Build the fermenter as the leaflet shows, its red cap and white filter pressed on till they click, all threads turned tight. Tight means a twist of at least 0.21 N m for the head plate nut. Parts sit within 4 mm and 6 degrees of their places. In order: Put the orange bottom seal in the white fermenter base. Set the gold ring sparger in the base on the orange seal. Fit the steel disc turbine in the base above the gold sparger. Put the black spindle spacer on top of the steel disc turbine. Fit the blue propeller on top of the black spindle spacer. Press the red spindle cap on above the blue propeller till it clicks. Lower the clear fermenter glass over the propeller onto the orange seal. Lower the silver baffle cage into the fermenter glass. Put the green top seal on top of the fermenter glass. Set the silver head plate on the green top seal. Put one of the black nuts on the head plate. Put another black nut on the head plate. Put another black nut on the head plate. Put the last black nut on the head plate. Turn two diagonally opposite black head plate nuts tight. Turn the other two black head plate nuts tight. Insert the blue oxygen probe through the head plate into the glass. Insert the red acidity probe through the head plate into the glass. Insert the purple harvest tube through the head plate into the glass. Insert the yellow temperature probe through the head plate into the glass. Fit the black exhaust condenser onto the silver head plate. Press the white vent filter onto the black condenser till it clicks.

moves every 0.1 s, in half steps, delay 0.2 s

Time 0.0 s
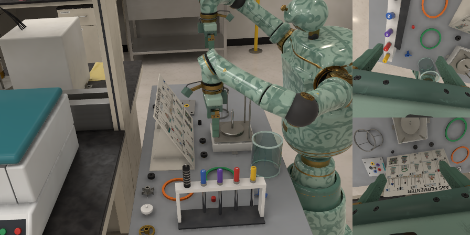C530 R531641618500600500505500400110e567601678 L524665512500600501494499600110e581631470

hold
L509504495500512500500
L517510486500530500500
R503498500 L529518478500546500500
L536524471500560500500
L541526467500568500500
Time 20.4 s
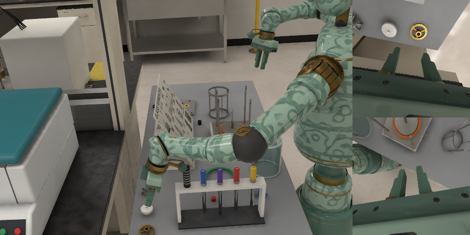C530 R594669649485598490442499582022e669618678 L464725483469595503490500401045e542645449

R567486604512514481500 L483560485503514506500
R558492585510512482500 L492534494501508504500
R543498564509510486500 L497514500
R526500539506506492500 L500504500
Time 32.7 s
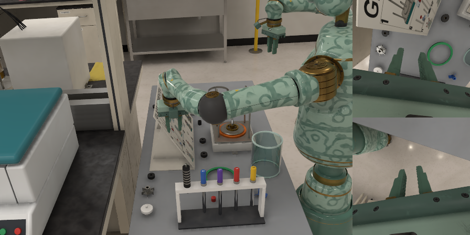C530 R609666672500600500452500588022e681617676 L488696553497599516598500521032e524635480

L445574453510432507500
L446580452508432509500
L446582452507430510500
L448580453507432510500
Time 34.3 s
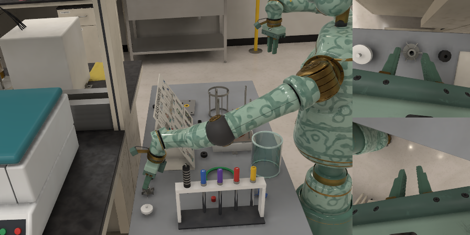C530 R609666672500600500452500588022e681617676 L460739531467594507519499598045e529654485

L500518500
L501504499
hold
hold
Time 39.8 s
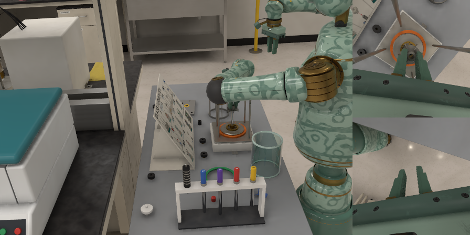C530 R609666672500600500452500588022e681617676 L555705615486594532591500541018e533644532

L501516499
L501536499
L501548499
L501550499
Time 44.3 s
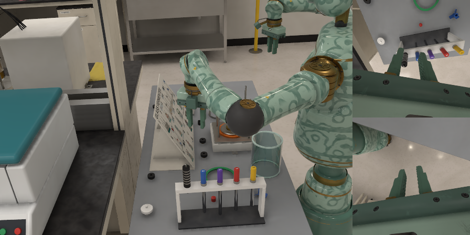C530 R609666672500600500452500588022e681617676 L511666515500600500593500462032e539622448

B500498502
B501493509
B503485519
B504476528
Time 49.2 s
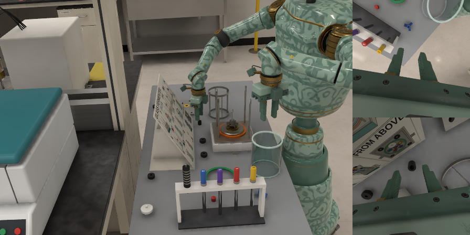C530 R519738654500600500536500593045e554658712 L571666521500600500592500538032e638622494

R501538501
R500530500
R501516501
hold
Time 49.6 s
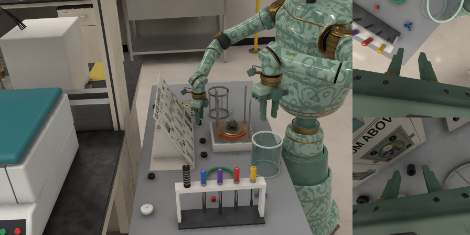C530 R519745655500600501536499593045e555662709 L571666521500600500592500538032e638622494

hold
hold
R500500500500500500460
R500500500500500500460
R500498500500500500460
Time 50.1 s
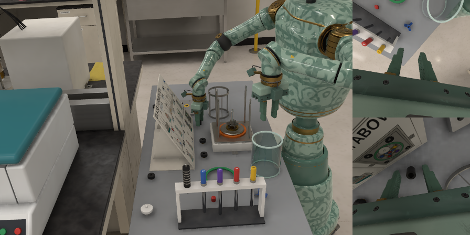C530 R519747655500600501536500593045e555663709 L571666521500600500592500538032e638622494

R500498500500500500482
hold
hold
R503488500
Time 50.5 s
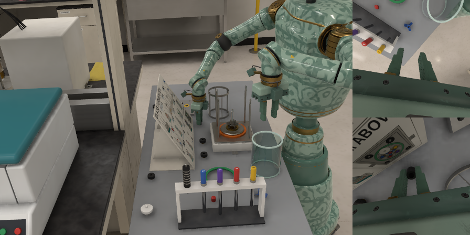C530 R519747655500600501536500593018e555663709 L571666521500600500592500538032e638622494

R501466501
R506438500
R516414499e485448528
R535402497501496499500e486444532
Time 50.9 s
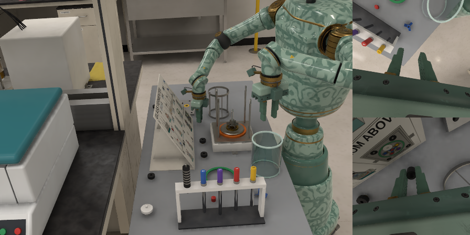C530 R520737654499600500536500593018e554659712 L571666521500600500592500538032e638622494

R561404492501490499500
R581414484500486497500
R593424476500486497500
R592432463501484499500
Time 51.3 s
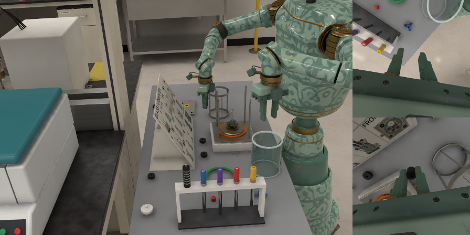C530 R531719652499600500530500595018e552648719 L571666521500600500592500538032e638622494

R587436446501482499500
R573440426500480497500
R554448408499480499500
R536464398500482500500
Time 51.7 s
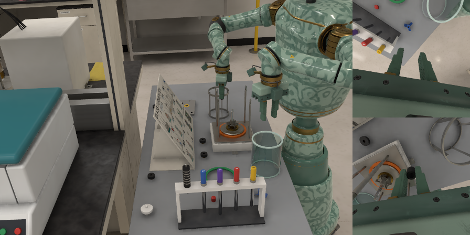C530 R549704641499600501517500598018e548643712 L571666521500600500592500538032e638622494

R519480394500482500500
R508494413499486499500
R503504439497492500500
R501508466499494501500
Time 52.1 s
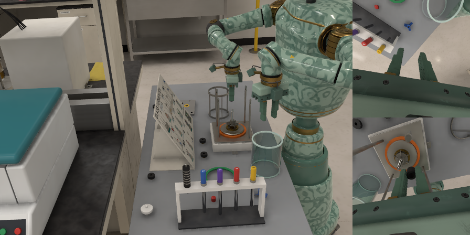C530 R554699619500600501505499600018e544641690 L571666521500600500592500538032e638622494

R500504489
R500500497
hold
hold
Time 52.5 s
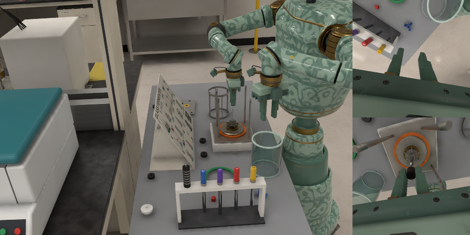C530 R554700614499600501502499600018e544642685 L571666521500600500592500538032e638622494

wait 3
R500514503499502499500
R498526507
R498522504
R499510501
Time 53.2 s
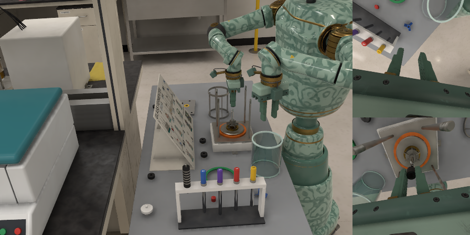C530 R554704615500600500503500600018e545644686 L571666521500600500592500538032e638622494

R501506501
R503508500
R501514501
R501518501
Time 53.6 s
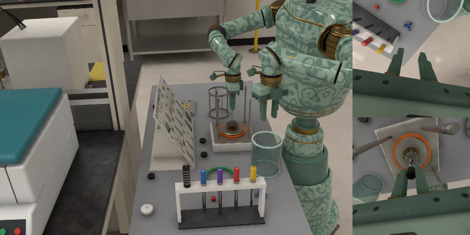C530 R554706615500600500503500600018e545645686 L571666521500600500592500538032e638622494

R500512500
R500504500
hold
hold
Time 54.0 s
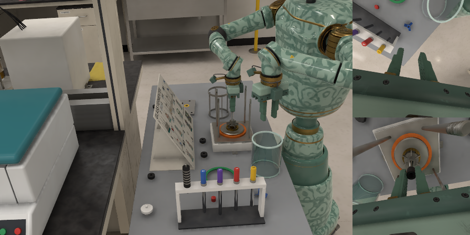C530 R554709615500600500503500600018e546647686 L571666521500600500592500538032e638622494

R500516500
R500534500
R503540500
R503538500
R500532500
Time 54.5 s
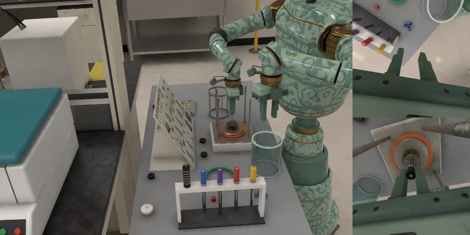C530 R554715615500600500503500600018e547650686 L571666521500600500592500538032e638622494

R500522500
hold
R501502501
hold
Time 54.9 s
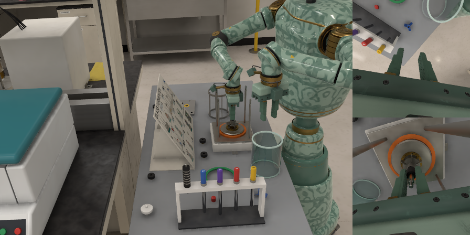C530 R554720615500600500503500600018e548653686 L571666521500600500592500538032e638622494

hold
R500500500500500500515 L500500500500500500513
hold
L501498501
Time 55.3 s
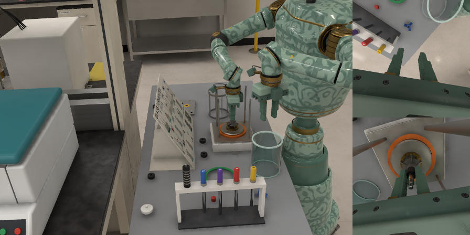C530 R554720615500600500503500600033e548653686 L571666521500600500592500539045e638622494

hold
R501494501 L500502500
R501476501 L500516500
R500452500 L499536499500502500500
R498424504500498500500 L496566498
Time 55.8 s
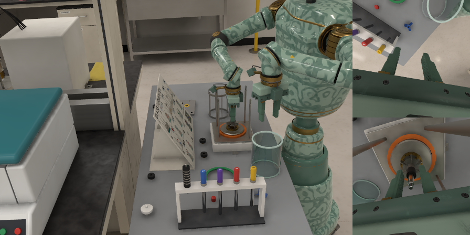C530 R554719615500600500503500600033e547652686 L571667521500600500592500539045e638623494

R495402513500494500500 L496590498500504500500
R492394532500486500500 L496606498
R487400553501478499500 L494610497501504501500
R481410576501470499500 L494614500
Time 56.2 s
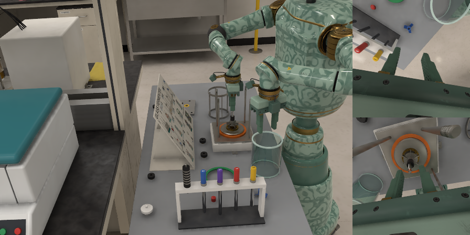C530 R553701617499600499499501600033e544639690 L570683521501600500593499537045e637628494

R476428591501462499500 L494612500499504501500
R473444605501456499500 L493614498499504501500
R471456612501454499500 L494614497
R471466615501452499500 L496606498500504503500
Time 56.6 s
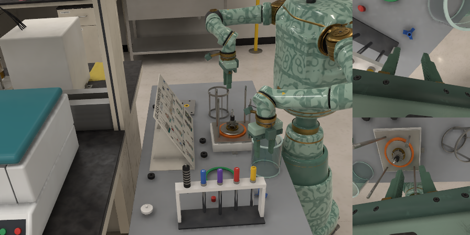C530 R548681638500600499470500595033e545626710 L568712520501600500594499534045e633637495

R469472616501450501500 L496596498e474534513
R468476618501450501500 L497574500500502500500e478526512
R468476618501452499500 L497548500
R469476619501452499500 L500522500
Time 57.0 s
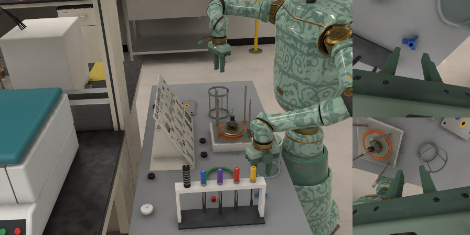C530 R542675660499600499441500581033e556618734 L567732519500600500595500532045e628645498

R469476619503450500500
R469476616503452500500 L500498500
R471478609501454501500
R476482594501462501500
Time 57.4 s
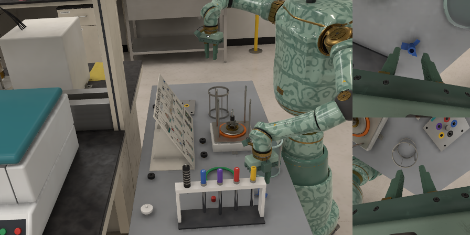C530 R536670685500600499416500554033e572616750 L567736519501600500595499532045e627646499

R484486570501472499500
R490492539501484499500
hold
hold
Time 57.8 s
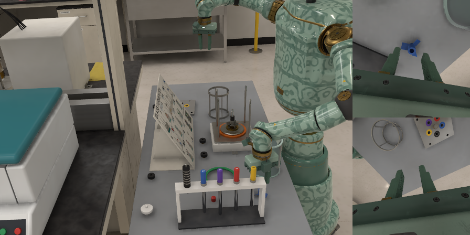C530 R531666703500600499405501530033e580617756 L567736520500600500595500532045e627646499

hold
hold
hold
L506518497500500503500
L509538495
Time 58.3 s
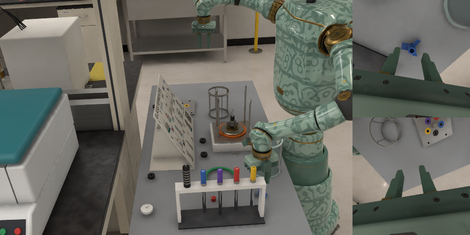C530 R531666703500600499405500530033e580617756 L567736519500600500595500532045e627646499

L507540496
L501532499
L501518501
hold
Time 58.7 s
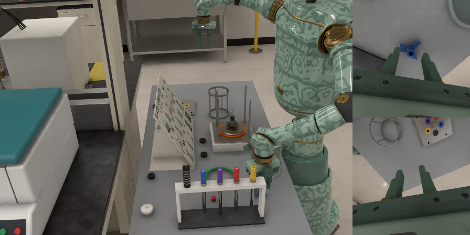C530 R531666703500600499405500530033e580617756 L568743519499600500595501532045e627650500

hold
hold
hold
L500500500500500500460
L500500500500500500460
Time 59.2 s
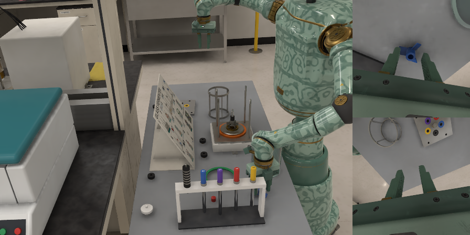C530 R531666703500600499405500530033e580617756 L568745519499600500595501532045e627650500

L500498500500500500476
hold
L500486500
L501464501
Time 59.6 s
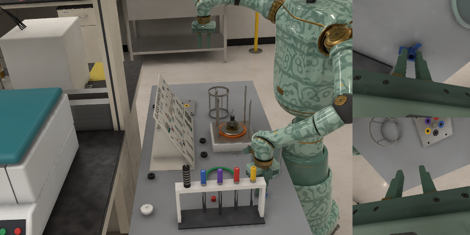C530 R531666703500600499405500530033e580617756 L568745519499600500595501532017e627650500

L498438513
L493414534
L491400549
L491396558
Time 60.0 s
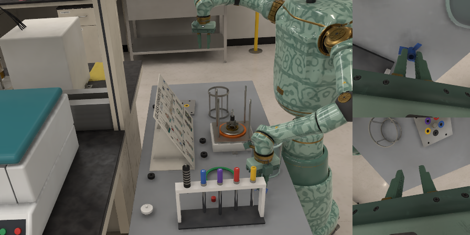C530 R531666703500600499405500530033e580617756 L568732522499600500595501532017e629644498

L492394562
L492394565
L489396570e465466503
L488406577e447464511
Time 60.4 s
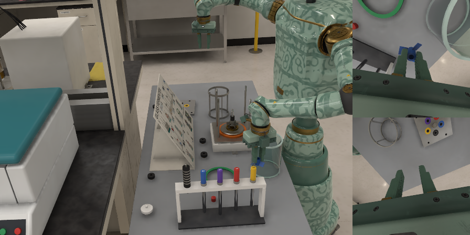C530 R531666703500600499405500530033e580617756 L566711534499600500595501532017e626638497

L487416589
L486426599
L485444610
L484466617
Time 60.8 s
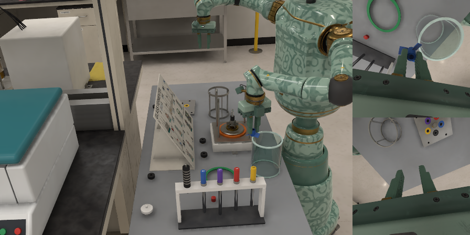C530 R531666703500600500405500530033e580617756 L563689555499600500595501532017e612630501

L482484621
L483498623
L485514621
L484528617504500502500
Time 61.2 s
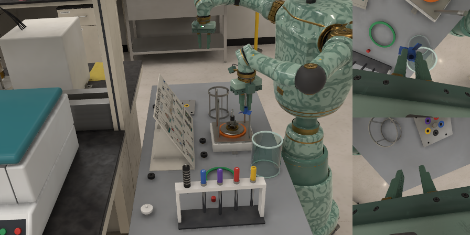C530 R531666703500600500405500530033e580617756 L560685578500600499595500532017e591627517

L485540610
L487548603
L489544582
L493538556
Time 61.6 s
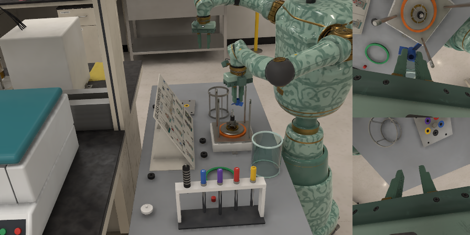C530 R531666703500600500405500530033e580617756 L556693606500600500595500532017e577631537

L496524531
hold
L499502501
L500500500
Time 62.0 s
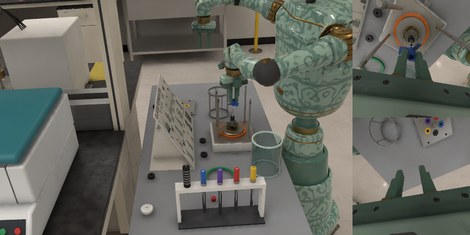C530 R531666703500600499405500530033e580617756 L555698614500600500595500532017e574635544

hold
hold
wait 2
L499514499
L497526500e503524506
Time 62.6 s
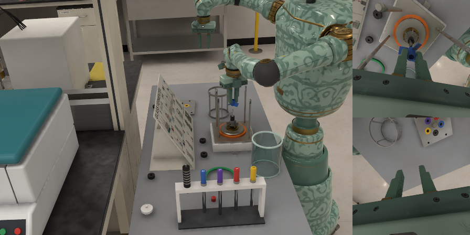C530 R531666703500600499405500530033e580617756 L555699614499600500595500532017e574635544

L499520501499500501500e501520507
L500510500
L500506500
L501508499
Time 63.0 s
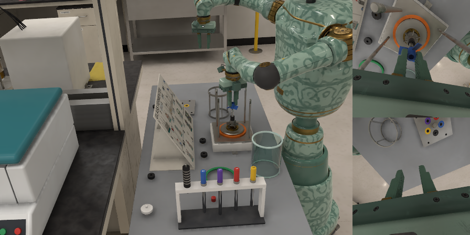C530 R531666703500600499405500530033e580617756 L555703614499600500595501532017e575639545

L503514500
L501518501
L500512500
L501504499
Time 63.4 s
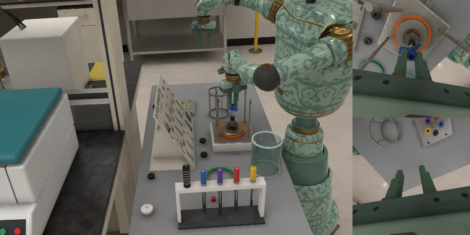C530 R531666703500600499405500530033e580617756 L555705614499600500595501532017e575641545

hold
hold
L500514500
L500528500
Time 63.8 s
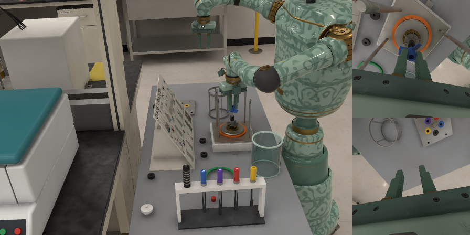C530 R531666703500600499405500530033e580617756 L555707614499600500595501532017e575642545

L500530500
L501522501
L503512500
L501502499
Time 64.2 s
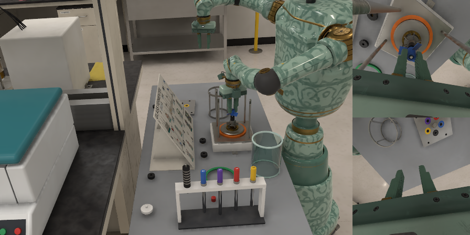C530 R531666703500600499405500530033e580617756 L554712614499600500595501532017e576646546

hold
hold
L500502500500500500515
hold
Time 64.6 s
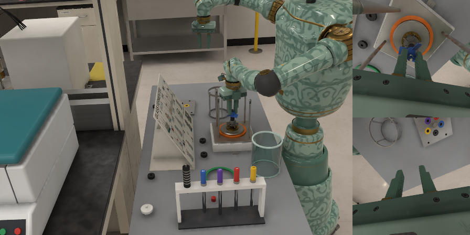C530 R531666704500600499405500530033e580617756 L555713614499600500595501532017e576646546

L501502499
hold
L501488499
L500468500
